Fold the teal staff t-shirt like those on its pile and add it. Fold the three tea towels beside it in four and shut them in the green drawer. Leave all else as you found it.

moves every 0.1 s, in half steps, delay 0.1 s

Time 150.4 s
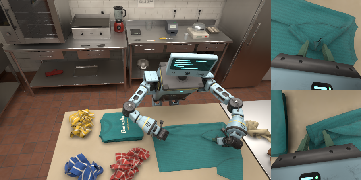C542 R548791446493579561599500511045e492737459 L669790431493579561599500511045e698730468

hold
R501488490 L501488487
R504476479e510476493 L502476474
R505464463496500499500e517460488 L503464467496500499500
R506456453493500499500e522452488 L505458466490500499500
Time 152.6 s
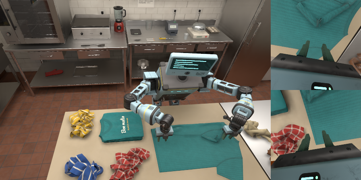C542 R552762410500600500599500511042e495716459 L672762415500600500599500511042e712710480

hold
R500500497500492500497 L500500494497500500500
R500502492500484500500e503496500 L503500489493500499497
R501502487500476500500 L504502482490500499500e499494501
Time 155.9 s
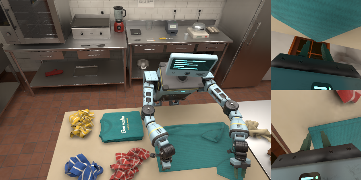C542 R551790374499600500489500599033e527732447 L681788357506582443599500511039e689733464

hold
R500504500 L500504500
R499508499 L500508497
R499510499 L500512497
R499510499 L499512499
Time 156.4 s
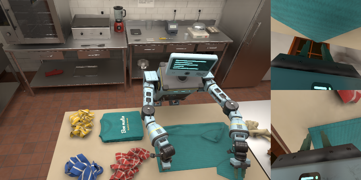C542 R551790374499600500489500599033e527733447 L681789357506582443599500511039e688734464

R500512500 L500512500
R500512500501500499500 L501510499
R499510499 L501510499
R499510499 L499510499
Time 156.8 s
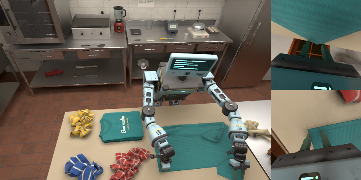C542 R551793374500600500489500599033e528734447 L681791357506582443599500511039e687735464

R499510499 L499512499
R499510499 L501512499
R499510499499500499500e494498500 L501510499
L500506500
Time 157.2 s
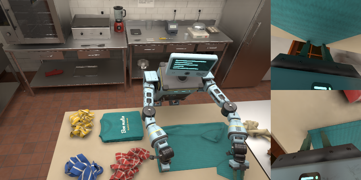C542 R550795373500600500489500599033e529736447 L681794356506582443599500511039e686737464

R500500500 L500498500500500500497
hold
R500502500
hold
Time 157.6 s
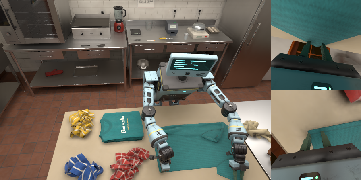C542 R551795373501600500489500599033e528735447 L681794356506582443599500511036e686737464

hold
hold
L499502499
R500504500 L499504499500498500503
L500504497
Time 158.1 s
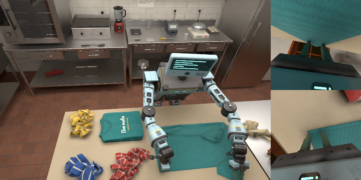C542 R551795374501600500489500599033e528735447 L681794356506582443599500511036e686737463

R500506500 L501504496500500500500
L501506496500500500497
L500506497
R500506500500500500495 L499506499500500500494
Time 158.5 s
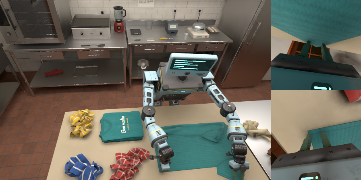C542 R551795374501600500489500599033e528735447 L681795356507582443599500512036e684738463

R499508501 L497506497
R500508503500500500490 L497508497500500500496
R500508503 L496508499
R500506503500500500497 L496508499503502500496
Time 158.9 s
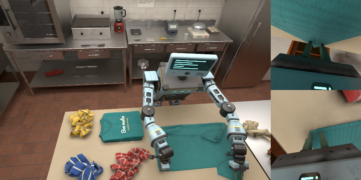C542 R550795374501600500489500599023e527735447 L681795356507581442599500512028e684738463

R500508503
L496508499500500500496
L496508499
R499508501500500500497 L497510497501500501496
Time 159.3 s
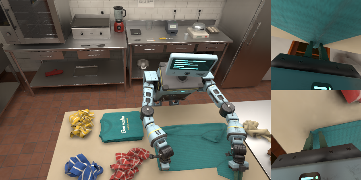C542 R550795375501600500489500599020e526735447 L680795355506581442599500511021e683738463

R500508503 L496510499503500500500
R499508501500500500495 L494508500501500499495
R500508503
R500508503 L497510497
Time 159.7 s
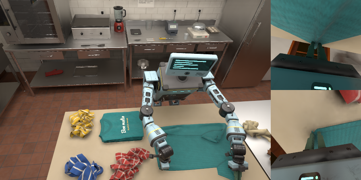C542 R550795376501600500490500599012e524735447 L679795355507581442599500511012e682738463

hold
R499508501501500501494 L497510500501500501494
R499508504501500501494 L494510500501500501494
R499508507 L493510499
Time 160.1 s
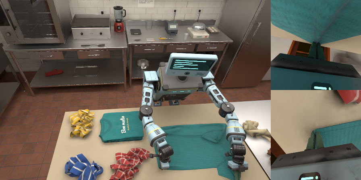C542 R550795376500600500490500599006e523734447 L679795355506581442599500511004e682738462

hold
hold
R500508500500500500490
hold
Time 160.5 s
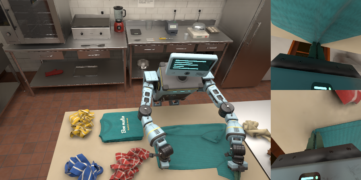C542 R550795377500600500490500599005e522734448 L678795355506581442599500511004e682738462

hold
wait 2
R499500499 L499496501
R499492499 L497480503503502500500
R497482500501500501500 L499456507
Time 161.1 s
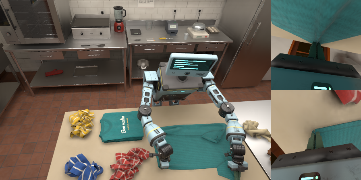C542 R550795377500600500490500599005e521734448 L678794355506582443599500511004e682738462

R497472503 L498440514503500500500
R499470507 L499436521
R497474509 L496440527
R497478509 L497444535
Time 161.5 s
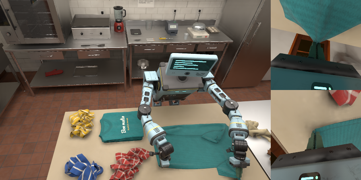C542 R550790378500600500489500599005e520732448 L677783358506582444599500511004e688730464

R499480513 L495446540
R499482513 L497450541
R498482514 L497452544
R499484516 L494454547
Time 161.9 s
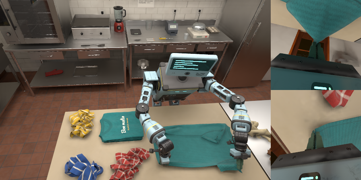C542 R549785380500600500489500599005e516729449 L677770366506582444599500511004e699721469

R496486516 L493456548
R498486517 L496458551
R498488517 L496464554
R499490518 L493470557
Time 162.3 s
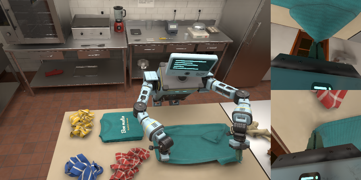C542 R549782384500600500489500599005e512728450 L676761377506582444599500511004e708714476

R498490520e479488508 L493476560e533476535
R496492521 L493480562
R496494521 L495484564
R498496520 L495488564
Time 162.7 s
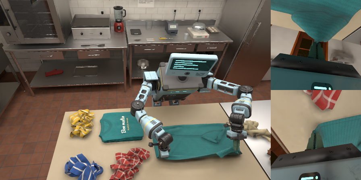C542 R549780388500600500489500599005e507726452 L674755390506582444599500511004e716710484

R499496521 L492490564
R496498521 L493496565500500500500
R496500521 L493502565
R498504523 L493512562e523498531
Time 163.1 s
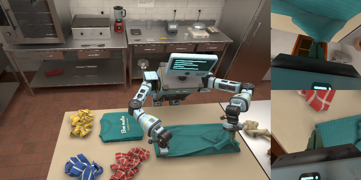C542 R548779393500600500489500599005e503725454 L673752405506582444599500511004e723708491

R498508523 L493522560e521498528
R496512521 L494530558
R498512520 L494534555
R498514520 L494540555
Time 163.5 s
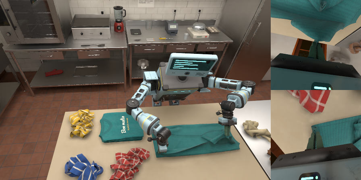C542 R547780398500600500489500599005e499726456 L671756418506582443599500511004e728709498

R498514517 L494540552
R498516517 L494544547
R498516517 L495548543
R498518514 L495550543
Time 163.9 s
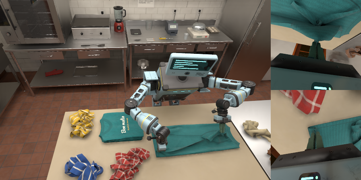C542 R547784402500600501489499599005e495728457 L670765430506582443599500511004e732713501

R499518513 L497552541
R499518510 L497554538e504518504
R499520510e493502504 L495554534
R499518507 L496544527
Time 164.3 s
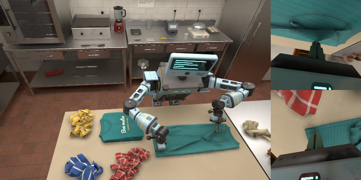C542 R547787405500600501489499599005e493729458 L669777439506582444599500511004e734718503

R499510504 L498532520
R500508503 L499516510
L500504503
R500500500
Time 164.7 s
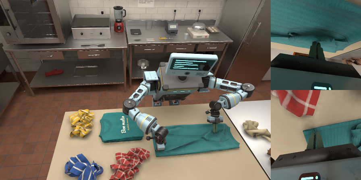C542 R547790406500600501490499599005e493730459 L669784444506582444599500511004e734721503

hold
hold
R500500503 L500508503
R500502503499498499500 L500514506
R499502504 L499518507
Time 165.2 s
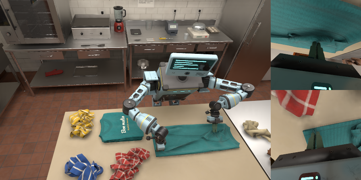C542 R547790406500600501489499599005e493730459 L669785444506582444599500511004e735722503

R500502506500500500515 L499516507497500500517
R499502510500500500500 L499510504
R498502514500500500524 L500504503500500500522
R496500513 L500500500
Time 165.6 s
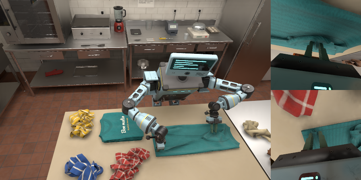C542 R546791408500600500489500599027e491730460 L668788445506582443599500511027e735724503

R499500510
R500500506
hold
hold
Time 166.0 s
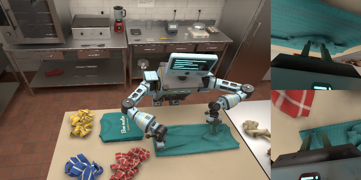C542 R546791410500600500489500599034e490730461 L668788445506582443599500511034e735724503

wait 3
R500482506 L500482503
R499462513 L499462504
R496448521500504500500 L499442504501500501500
R496444527500510500500 L499432504504500501500
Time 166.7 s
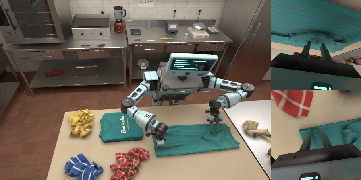C542 R546786412500600500489500599034e489729461 L668782446506582443599500511034e735722504

R501452525500522500500e488474510 L496440499508500500500
R502468524500530500500e492478509 L491452492513500501500e488464492
R505478524500534500500 L485458483516500501500e478458479
R506480522500534500500 L480462478516500501500
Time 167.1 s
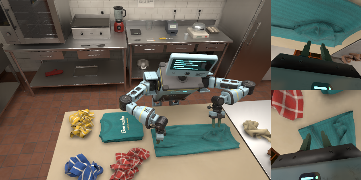C542 R546776418500600499507501600034e486724464 L667769445505586449599500511034e734715505

R505486524501534499500 L474468475516500501500
R506484522501534499500 L471468472516500501500
R508486521500536500500 L468472470516500501500
R509488522500534500500 L467476468514500502500
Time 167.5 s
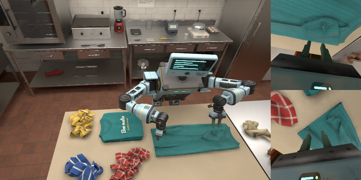C542 R548772423500600500533500594034e485722465 L661762439504592460599500511034e728708498

R511490524500534500500 L465480467514500502500
R509492525500536500500e499486504 L465484467516500501500
R511494527501534499500 L467490471516500501500
R511494527500534497500 L467490474513500501500e461486468
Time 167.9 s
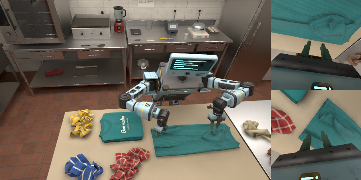C542 R550770428500600500557500582034e484720466 L653758432503596472599500511034e719704488

R512494528499534499500 L467492474511500503500
R511494529500534500500 L465494473511500503500
R513496529501534499500 L465496473510500501500
R513496529500534500500 L464496474510500501500
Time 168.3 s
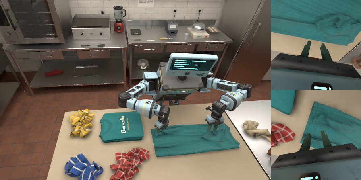C542 R553769435500600500577500564034e484719467 L646756426502598481599500511034e709703481

R514494532500534500500 L461496474511500500500
R515494534501534499500 L460494473510500501500
R516496532501536499500 L460496473511500503500
R518498533499536499500 L460498473511500503500
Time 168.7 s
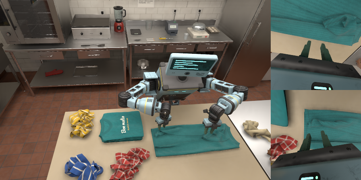C542 R556768442500600500591500542034e484718467 L637755420501599489599500511034e699703474

R518498533499534499500e506484500 L458498471510500501500
R516498535500532500500 L458498471510500501500
R513500529501526499500 L465500478508500500500
R510500521501520499500 L476500485506500500500
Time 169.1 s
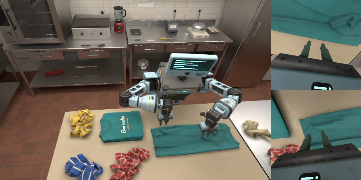C542 R560768449500600500598500517034e486715466 L628755414500600498599500511034e686705468

L488498492
R503500503 L497500497
R500500500500500500500
R500500500 L500500500
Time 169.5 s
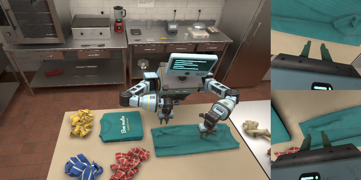C542 R561768451500600500599500511034e486715466 L625755413500600500599500511034e680705466

hold
B500497500
B500492500
B500486500
B500480500
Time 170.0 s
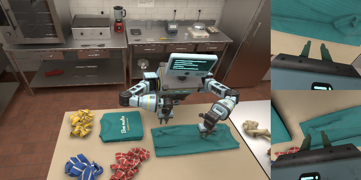C542 R560767451500600500599500511034e485714465 L624755413500600500599500511034e679705466

B500475500
B500472500
B500469500
B500467500
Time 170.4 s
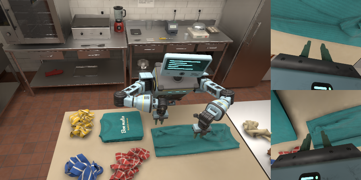C542 R549767450500600500599500511034e474714464 L614755412500600500599500511034e669705465

B500465500
B500465500
B500466500
B500468500
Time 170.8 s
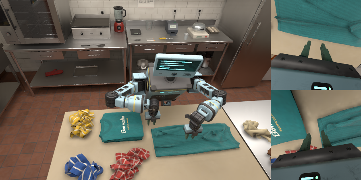C542 R534768448500600500599500511034e459715463 L598755410500600500599500511034e654705463

B500470500
B500474500
B500478500
B500483500
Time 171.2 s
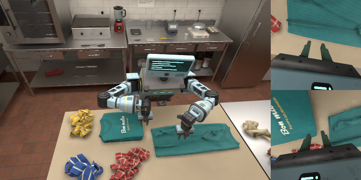C542 R520768447500600500599500511034e446715461 L585755408500600500599500511034e640705462

B500489500
B500495500
R503500500
hold
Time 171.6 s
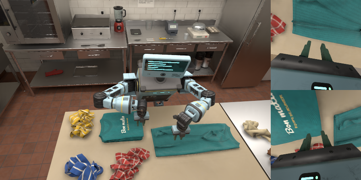C542 R515768446500600500599500511034e440715461 L579755408500600500599500511034e635705461

hold
hold
R501500501 L496502499
R514500505 L486508495
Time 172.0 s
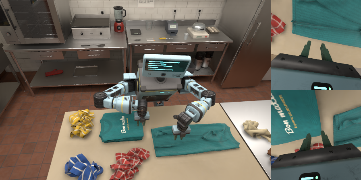C542 R515768446500600500599500511034e441715461 L580755408500600500599500511034e635705461

R530502509 L469518489
R547508514 L450532483
R560512518 L436542480
R561518517 L436550480
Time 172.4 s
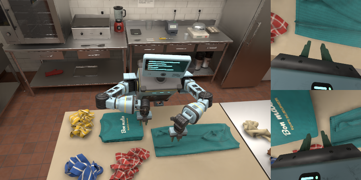C542 R522768448500600500599500511034e446714457 L573759406500600500599500511034e628708459

R560522515e559498470 L437556482
R557528516e556502473 L442562483
R554536513e552510475 L446566484
R547550509e549520478 L453568488
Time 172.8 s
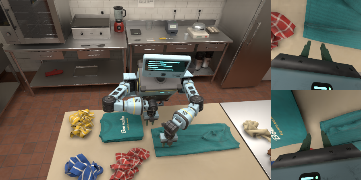C542 R535773451499600500599501511034e459714450 L559771402500600500599500511034e613716456

R541562506 L459568494
R530556503501500499500 L470556497
R518542501 L483538498
R507524501 L493520499
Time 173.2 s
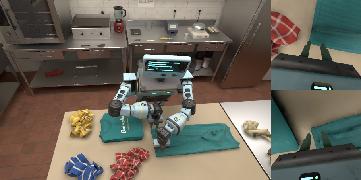C542 R544785452499600500599501511034e469720445 L550786400500600500599500511034e603725456

hold
L500500500
hold
hold
R500502500 L500504500
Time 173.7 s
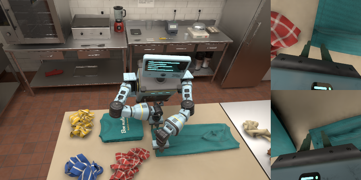C542 R545788453500600500599500511034e470722445 L549788400500600500599500511034e602727456

R500506500 L503506500
R501510499 L503510500
R501512499 L503510500
R500512500499500499500 L503512500
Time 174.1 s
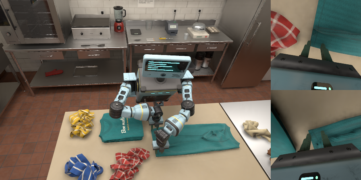C542 R545790452500600500599500511034e470722445 L550790400500600500599500511034e602727456

R500510500 L504512498
R500510500 L503510500501500501500
R501510499 L503510500
R501510499 L504510498
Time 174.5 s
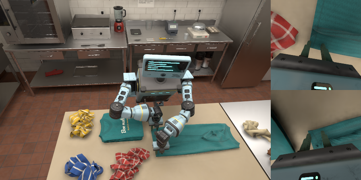C542 R545792452500600500599500511034e470724444 L551792400500600500599500511034e603729456

R501510499 L504510498
R500512500 L503510500
R500512500 L503512500
R500510500 L503510500
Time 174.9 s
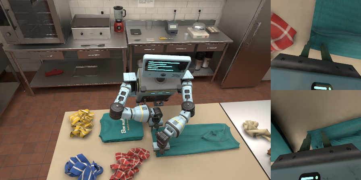C542 R545794452500600500599500511034e471725444 L551794400500600500599500511034e603730456

R500500500 L500498500
hold
hold
hold
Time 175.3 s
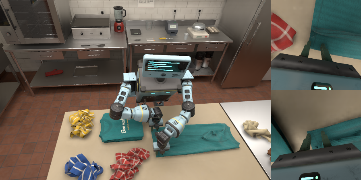C542 R545794452500600500599500511035e471725444 L551794400500600500599500511034e604730456

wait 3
R500502500 L500502500
R500504500 L500504500
L500506500
R500504500 L501506499
L501506499
